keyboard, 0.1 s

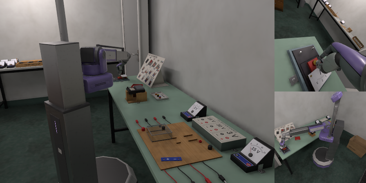R -208 535 2303, 0 100 0, -72 0 70, 0, tips 15 41 121, 16 64 122, 6 33 75, -8 29 68, -17 31 60. Base. Camera 606, -1 31 95, 100 4 0

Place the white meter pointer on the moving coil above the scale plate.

> a1 f2 e1
